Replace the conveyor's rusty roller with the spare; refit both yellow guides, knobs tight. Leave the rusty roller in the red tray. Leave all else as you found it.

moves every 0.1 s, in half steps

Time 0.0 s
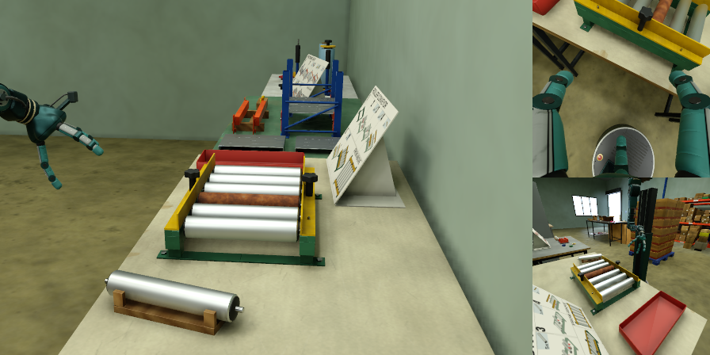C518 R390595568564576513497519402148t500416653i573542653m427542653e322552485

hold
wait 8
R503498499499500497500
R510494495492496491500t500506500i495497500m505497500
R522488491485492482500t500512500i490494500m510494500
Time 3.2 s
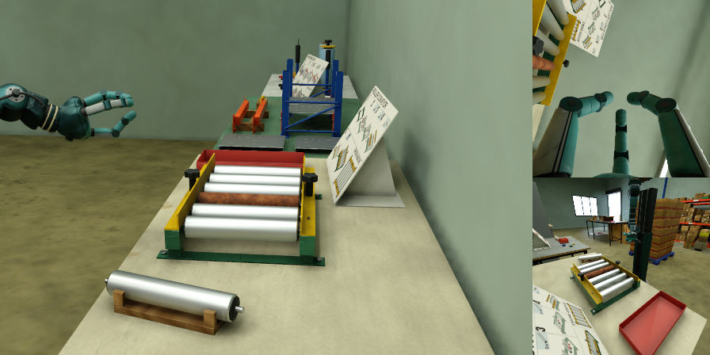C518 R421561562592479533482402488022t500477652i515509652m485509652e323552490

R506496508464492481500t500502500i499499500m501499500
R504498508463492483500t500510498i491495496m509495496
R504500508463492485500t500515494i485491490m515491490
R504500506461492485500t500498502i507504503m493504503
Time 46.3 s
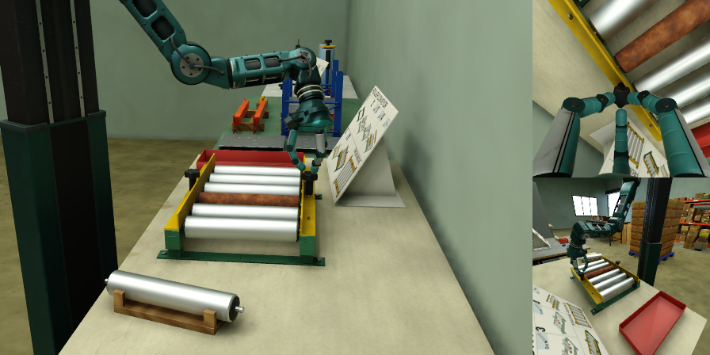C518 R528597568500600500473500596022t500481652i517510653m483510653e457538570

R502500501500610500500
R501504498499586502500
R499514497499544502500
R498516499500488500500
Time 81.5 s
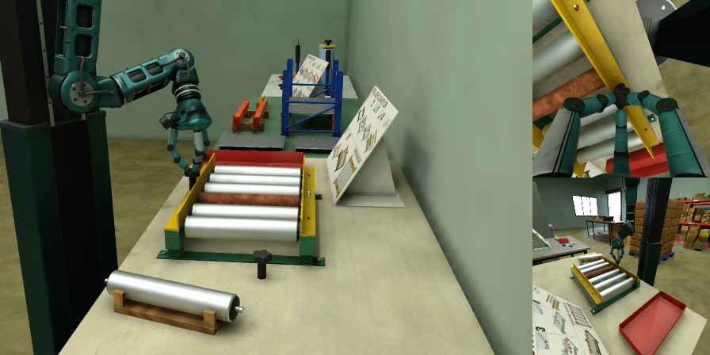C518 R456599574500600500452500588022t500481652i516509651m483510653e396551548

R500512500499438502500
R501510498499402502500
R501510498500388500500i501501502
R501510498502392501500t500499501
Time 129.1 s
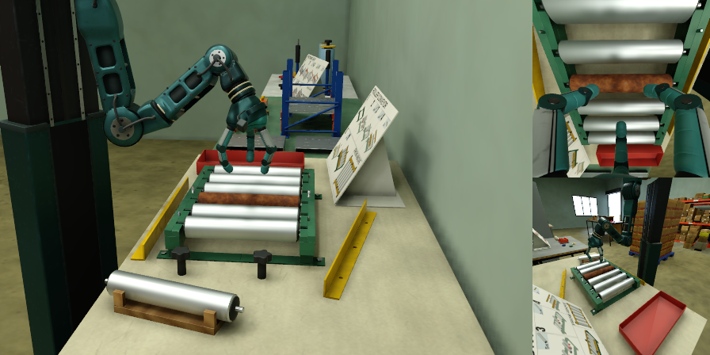C518 R490594558501600507418497556075t500454653i540523652m461523652e420572560

hold
R500510500e504510499
R500528500e504528501
R500542500e502542501
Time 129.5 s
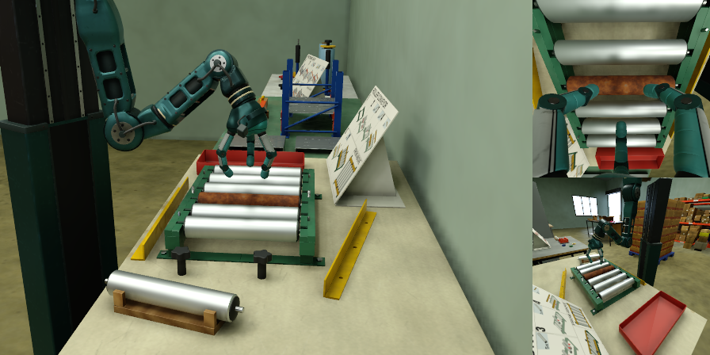C518 R490598558501600507418497556075t500454653i540523652m461523652e420574560

R500546500e500544500
R500544500e500542500
R500536500e504538499
R500518500e504522499
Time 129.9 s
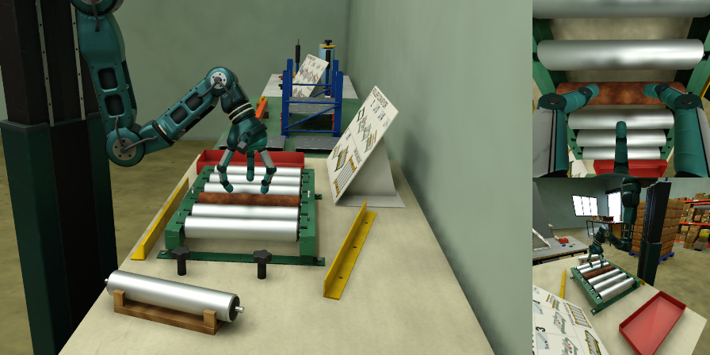C518 R490606558501600507418497556075t500454653i540523652m461523652e420583560

hold
hold
hold
hold
R501498498
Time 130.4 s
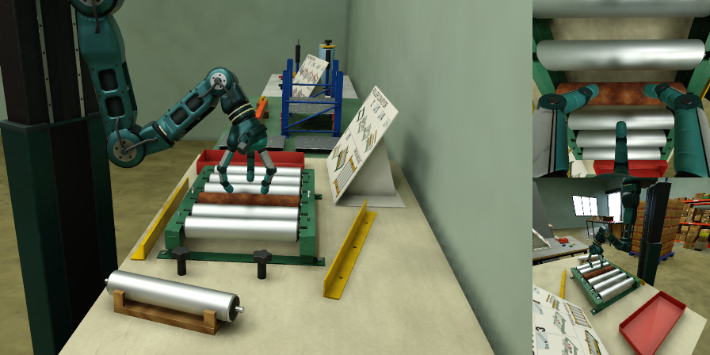C518 R490606558501600507418497556075t500454653i540523652m461523652e420584560

R501496498499500502500
R503510499
R500530500
R498538499
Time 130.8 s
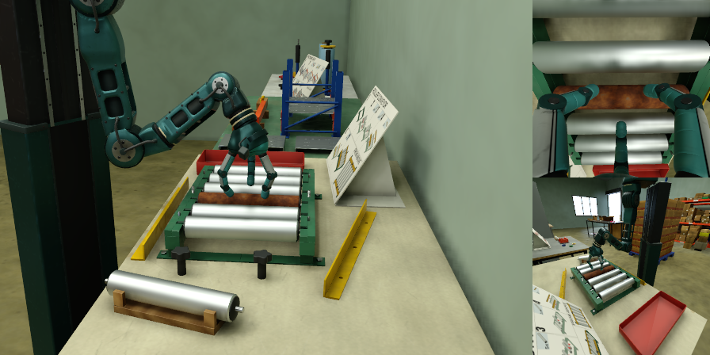C518 R491610558500600507418496556075t500454653i540523652m461523652e420584560

R500536500
R500534500
R500534500
R500532500
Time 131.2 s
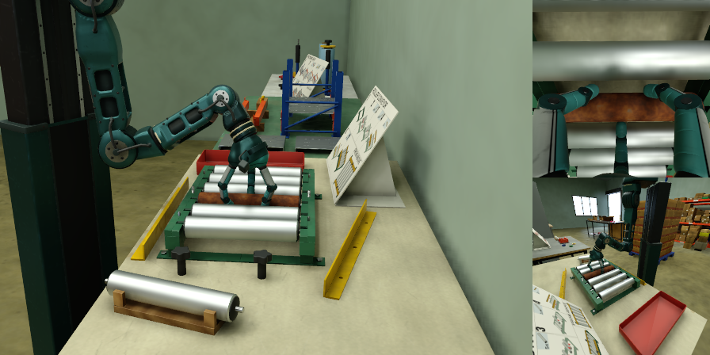C518 R491617558500600507418496556075t500454653i540523652m461523652e416585560

R500530500
R498518499
hold
R500500500
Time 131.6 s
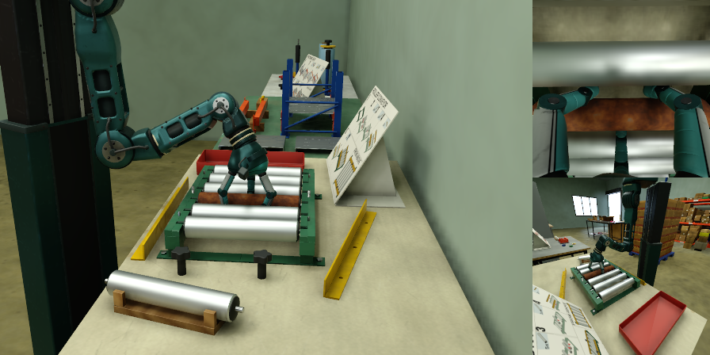C518 R490620558500600507418496557075t500454653i539523652m460523652e414585560

hold
Ri501501500
hold
hold
Rt500503499i498499500m502499500
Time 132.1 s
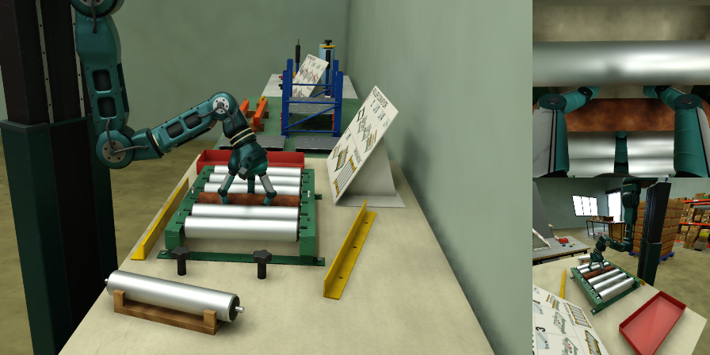C518 R491620558500600507418496557075t500454653i540523652m460523652e414585560

Rt500509500i493496500m507496500
Rt500512500i490494500m510494500
Rt500511500i490494500m499500500
Rt500504498i493496498m509495498
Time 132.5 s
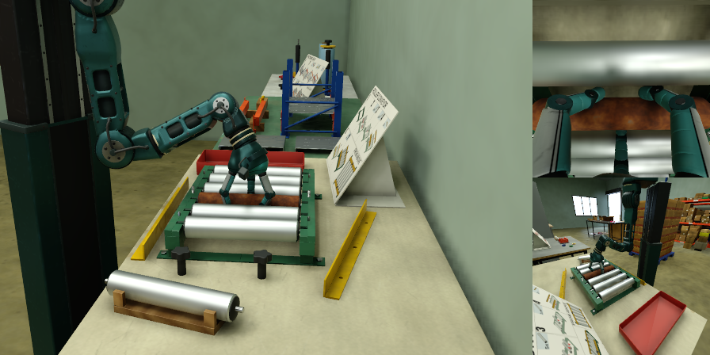C518 R491620558500600507418496556060t500465653i532518653m463521653e414585560

Rt500514494i480489491m525486491
Rt500524489i468482482m539478481
Rt500524489i468482482m540477479
R500494500t500525489i468482481m545474476
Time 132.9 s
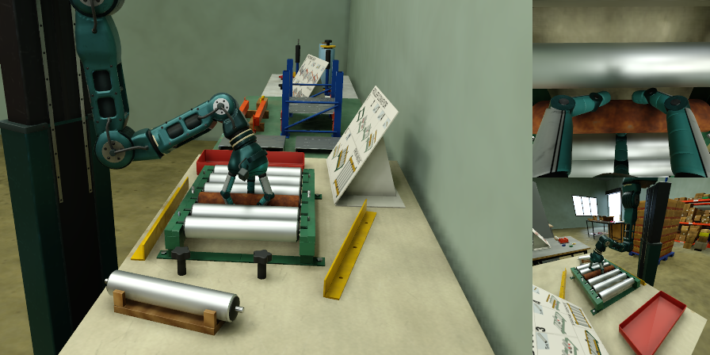C518 R490621558500600506418496556047t500474649i522513649m463521653e414585560

R501484503t500522490i471483482
R501472504t500519491i473485484m546473475
R502462507t500515493i477488487m545474477
R502454507t500513494i481489489m542476480
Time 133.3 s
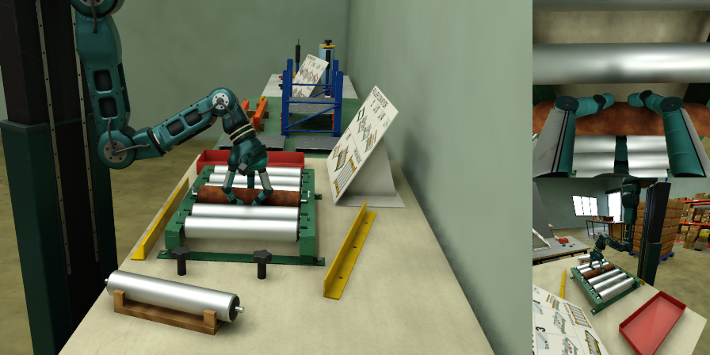C518 R490617558500600506418496557041t500480648i517510648m461523654e416585560

R501444504t500509496i485492492m539478483
R501434511503500499500t500506497i488493494m536479485
R499444540504500499500t500505498i491495495m533481487
R499462571506500500500t500503499i492495496m532482489
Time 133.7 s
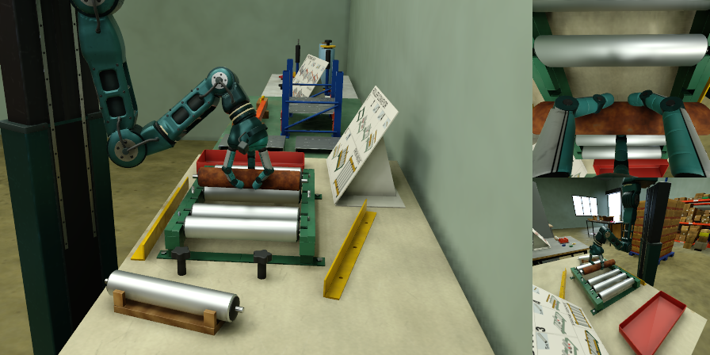C518 R491605562501600508418496557042t500479648i518510648m460523654e421584561

R499476597506500500500i493496496m531482489
R499482608506500500500t500503499i493496497m530483490
R499488609506498500500
R499490608508498501500t500503499i493496497m529483490
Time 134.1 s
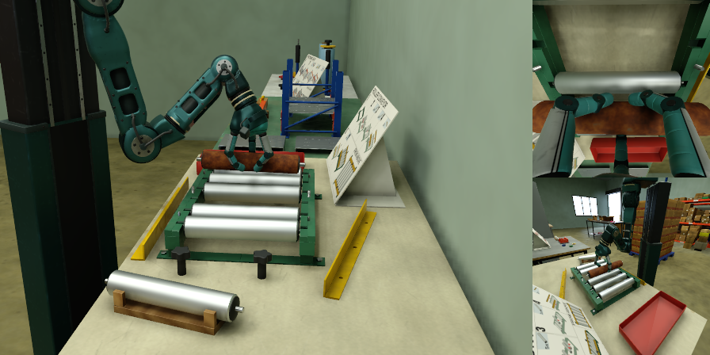C518 R491602584501599511417494556043t500478649i518511648m460523654e427583566

R498492607508500501500
R496496606508500501500t500502499i494496497
R497500609509498499500
R497502609
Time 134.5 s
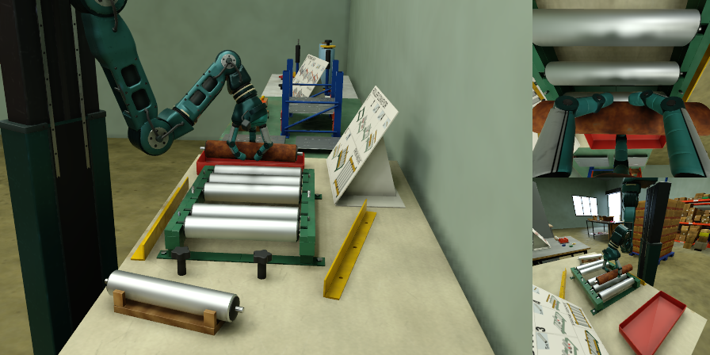C518 R490602607501599516417492555043t500478649i518511648m460523654e431581575

R498506607507500498500
R498510605509500499500
R498514605508498501500
R498516605508498501500
